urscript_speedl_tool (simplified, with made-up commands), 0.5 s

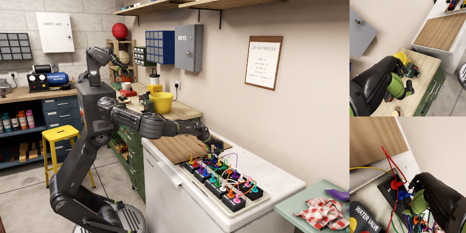R 223 624 1056, 25 94 -24, 69 0 72, 18, tips 17 23 107, 17 70 108, 6 43 72, -10 40 66, -21 39 59. L -394 313 1711, -1 100 1, -100 -1 1, 11, tips 18 -28 106, 17 -66 108, 6 -43 74, -10 -40 66, -21 -39 59. Base. Camera 686, 0 34 94, 100 0 0

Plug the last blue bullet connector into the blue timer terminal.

right: speedl(in_tool([0.002, 0.000, -0.041, 0.00, 0.00, 0.00]), a=5)
right: rq_move(207)
right: set_thumb([0.000, 0.004, -0.001])
right: set_index([0.000, 0.000, 0.000])
right: set_middle([0.000, 0.000, 0.000])
right: set_ring([0.000, 0.000, 0.000])
right: set_little([0.000, 0.000, 0.000])
left: speedl(in_tool([0.000, 0.001, 0.000, 0.00, 0.00, 0.00]), a=5)
left: rq_move(224)
left: set_thumb([0.000, 0.000, 0.000])
left: set_index([0.000, 0.000, 0.000])
left: set_middle([0.000, 0.000, 0.000])
left: set_ring([0.000, 0.000, 0.000])
left: set_little([0.000, 0.000, 0.000])
set_base([0.000, 0.000, 0.000])
